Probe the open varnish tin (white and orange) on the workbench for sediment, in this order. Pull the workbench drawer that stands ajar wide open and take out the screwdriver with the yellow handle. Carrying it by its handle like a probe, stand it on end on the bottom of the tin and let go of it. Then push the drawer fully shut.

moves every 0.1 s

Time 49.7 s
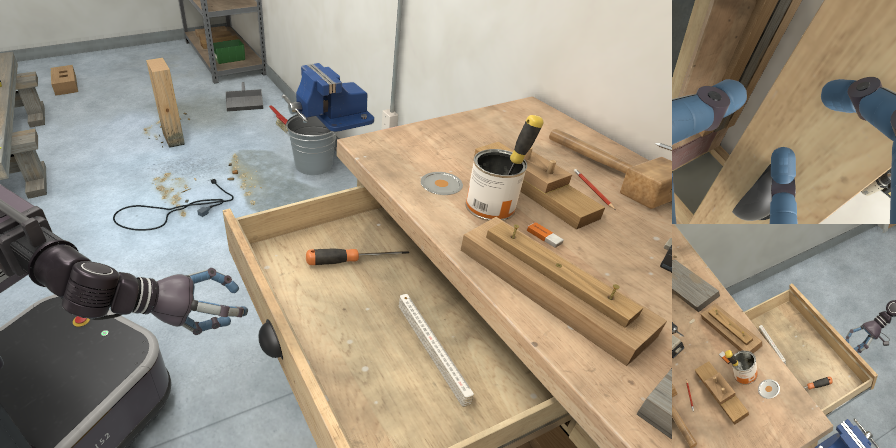C538 R451676414577553535548415522053t500465646i530517646m470517647e383644407

R500500500
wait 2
Rm501500500
R502500501t500504500i496498500m504498500
R505500503
R511500506t500504500i496498500m504498500
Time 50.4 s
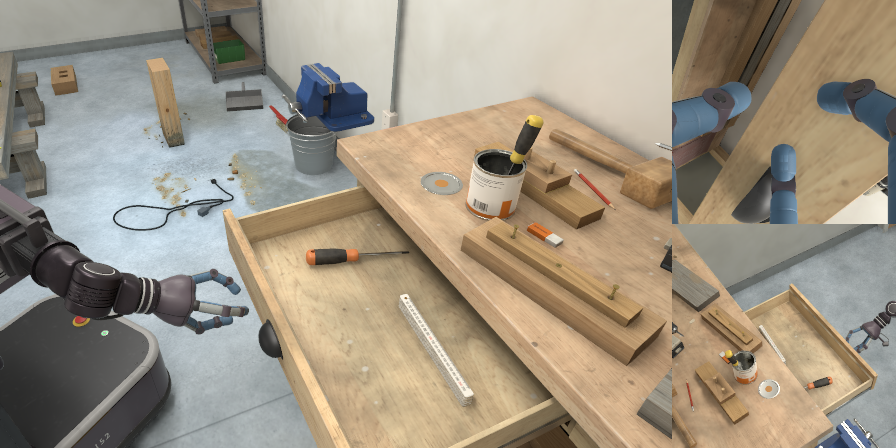C538 R452676415577553535548415522046t500469646i527516646m473515646e383644407

R516500508t500504500i496497500m504498500
R520500510t500504500i496498500m504498500
R523500510t500504500i496498500m504498500
R527500513t500504500i496498500m504498500
R536500517t500504500i497500501m504500501
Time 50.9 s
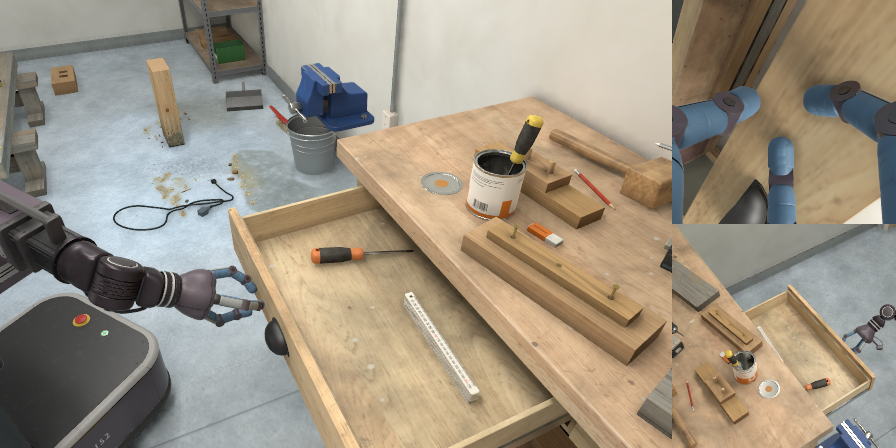C538 R461676419577553535548415522031t500475646i521509645m479509645e391644410

R546500521t500504500i497501501m504501501
R553500524t500504500i497501501m503501501
R557500527t500504500i496502501m504501501
R559500528t500504500i497502501m503501501
R559500528t500504500i497502501m503501501
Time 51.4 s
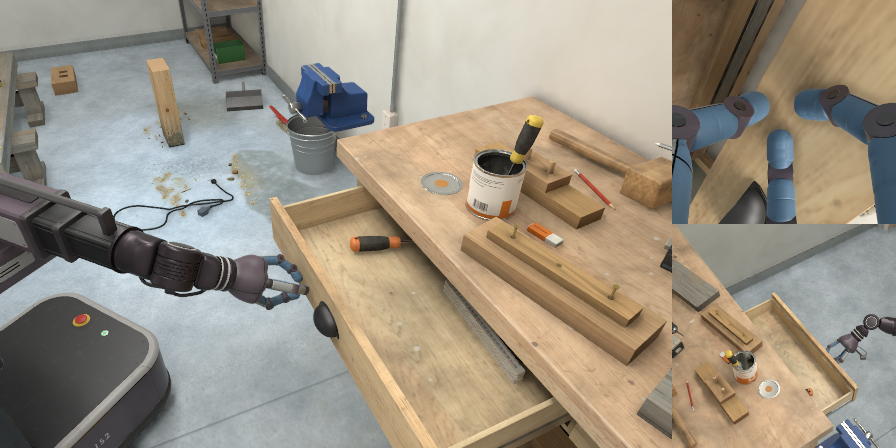C538 R481676428577553535548415522020t500481646i517506645m484506645e410644416

R560500528t500504500i497502501m503501501
R559500528t500504500m503501501
R559500528t500504501i498502502m503502502
R560500528t500504500i498502502m503502501
R560500528t500505500i498502502m503501501
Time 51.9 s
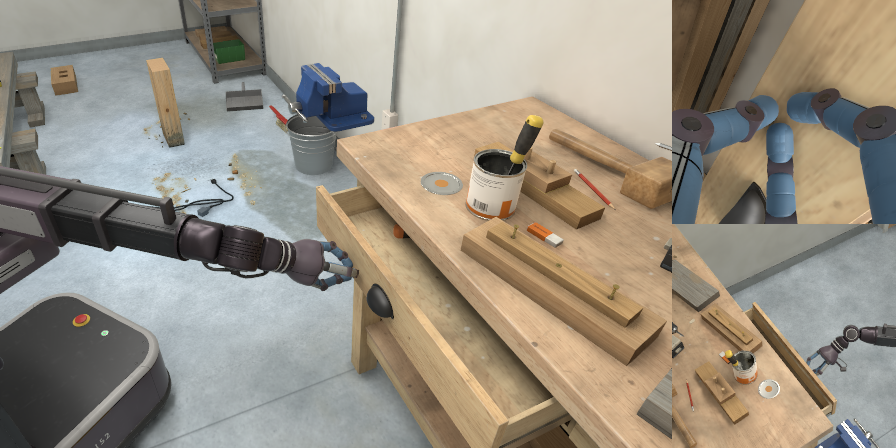C538 R508676440577553535548415522008t500488647i512503645m489503645e434644425

R560500528t500506500i497502502m503501502
R558500527t500505500i497502502m503501502
R553500525t500505500i497502502m503501502
R546500522t500505499i496501501m504500501
R538500518i495500500m505500500
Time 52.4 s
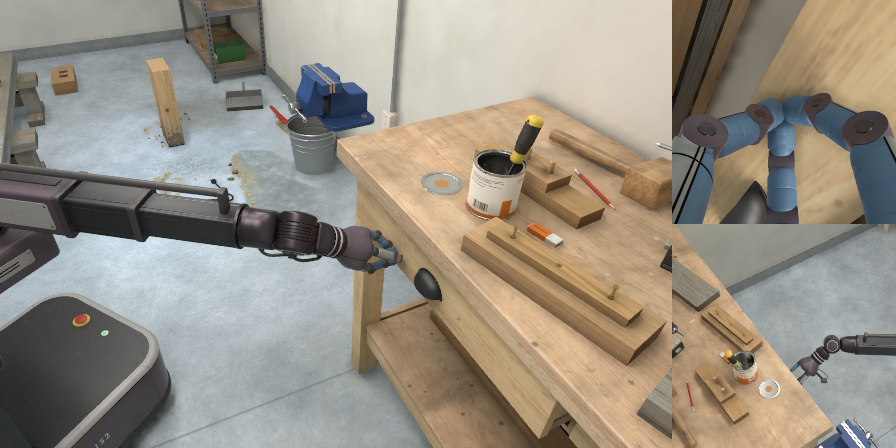C538 R530676451577553535548415522000t500492648i509502647m493502647e457644433

R530500515t500503499i496500500m502501500
R524500511500499501500t500507497i494499497m506499497
R519500509
R516500508
R514500507
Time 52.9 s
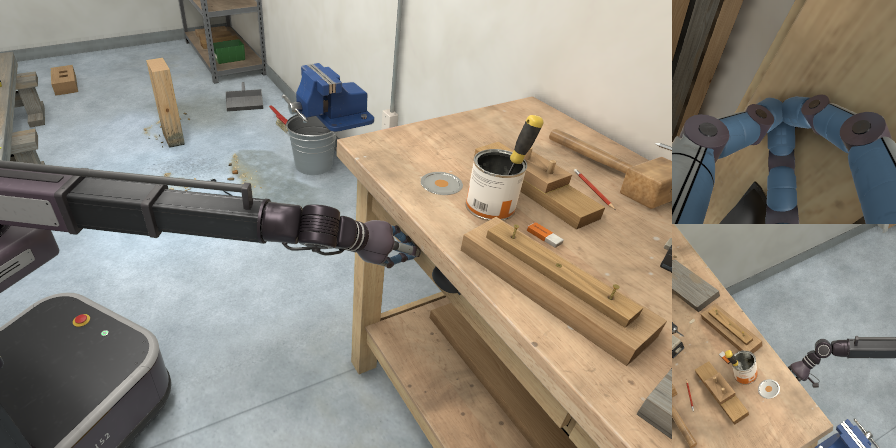C538 R538676454576554536549416523000t500492648i507502646m493502646e467643437

R511500506
R511501505m505501498
R510501505t500507496i495501499
Rt500506496i496502499
Rm504502499
R509501506
Ri496503500m504503500
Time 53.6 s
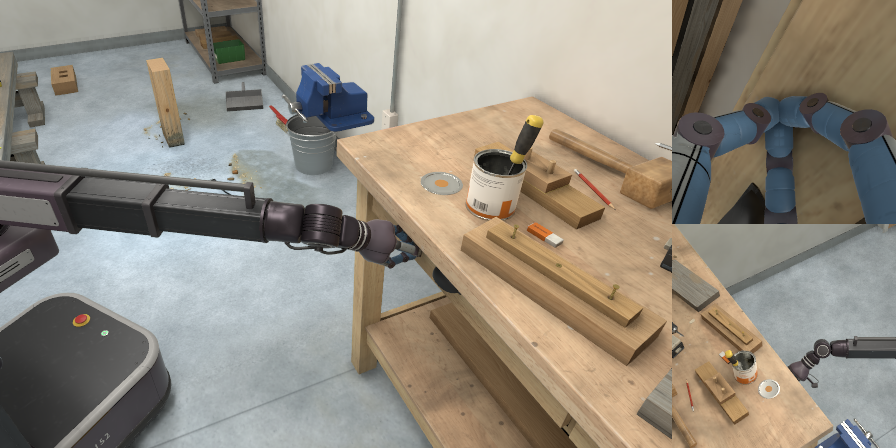C538 R539676455576554535549416523000t500491648i507500644m494500644e468643437

R508501505t500505497i498503500m503504500
R505501502t500487504i513512507m487513507
R499501500t500456506i538526509m461528509
R489501495t500433501i557537505m442539505
R478500490t500449497i564542500m441539503
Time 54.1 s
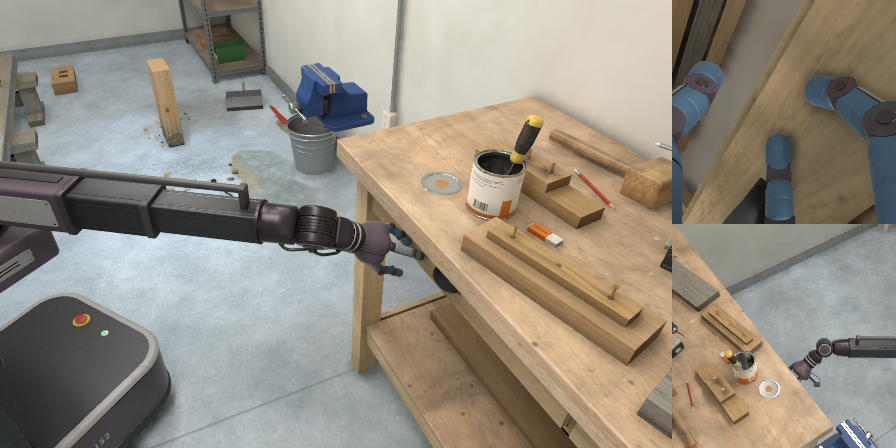C538 R537677454576554536549416523054t500448654i526509651m476509651e465643436

R468499485t500467492i559540489m444539492
R457500480i542531481m455533479
R447500474i510508494m484511491
R446500473i492496503m502498500
R451500476i489493506
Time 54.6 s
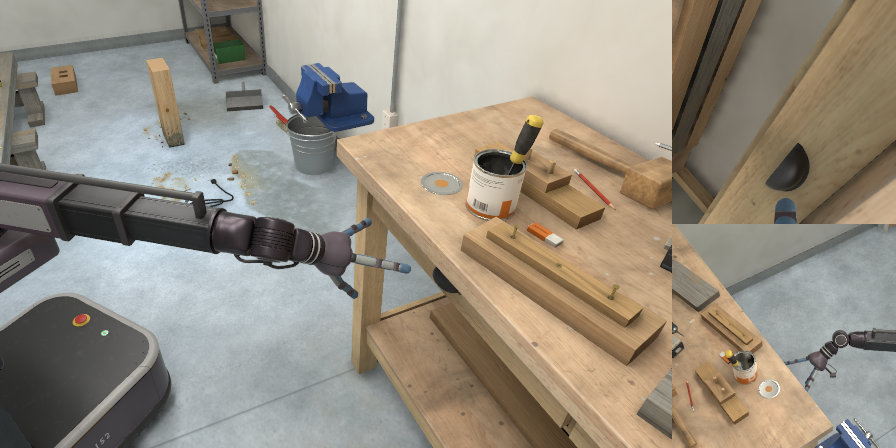C538 R516676444576554536549416523142t500415647i576545645m423546645e447643429

R460500480t500502500i492495503m507494503
R471500486i497498501m504497501
R482501492t500502500
R491501497
hold
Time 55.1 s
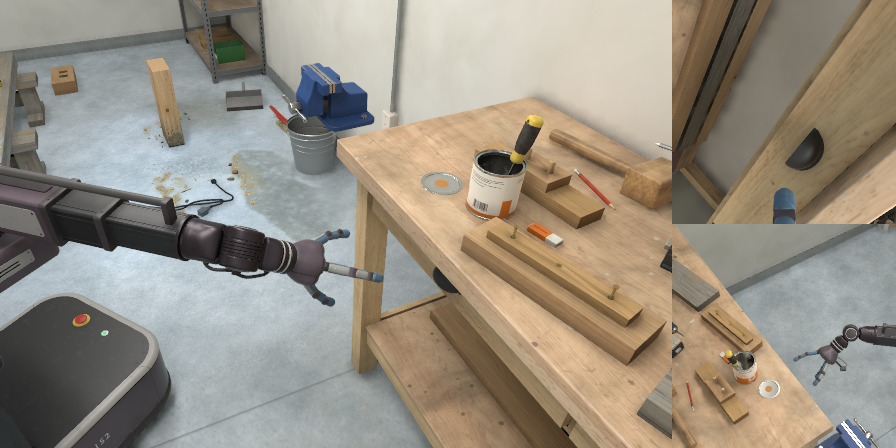C538 R505677439576554536549416523142t500418647i571542646m429541646e434643424

Ri500499500
hold
hold
hold
hold
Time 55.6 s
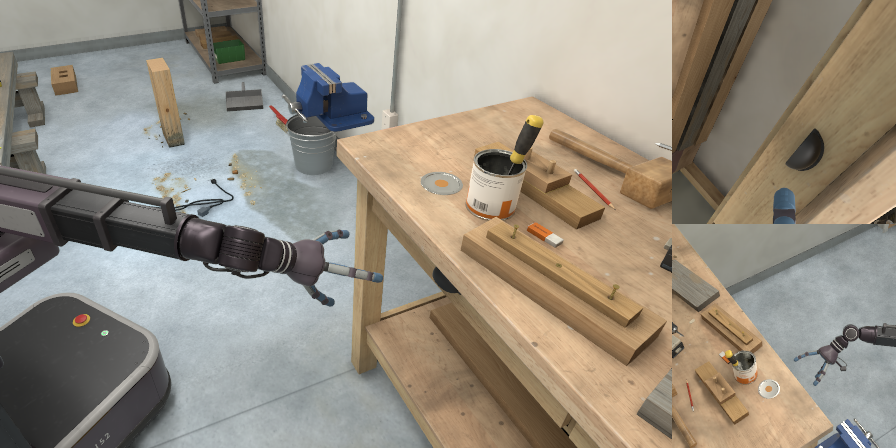C538 R505677439576554536549416523142t500418647i571541647m429541646e434643424

hold
hold
hold
hold
hold
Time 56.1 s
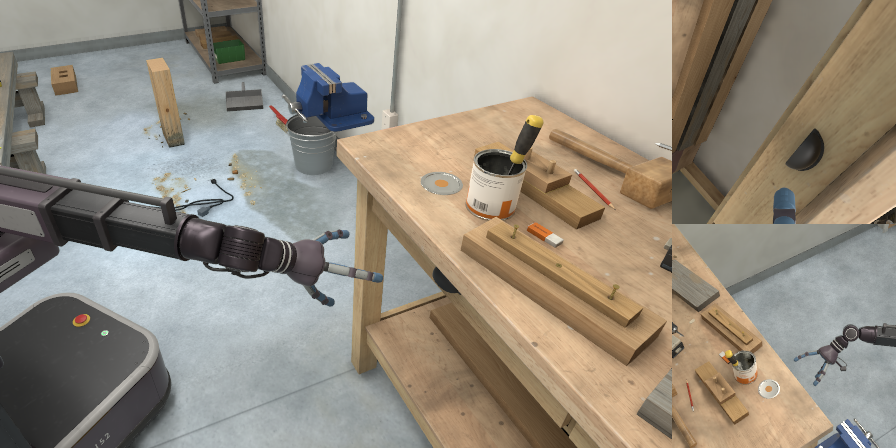C538 R505677439576554536549416523142t500418647i571541647m429541646e434643424

done
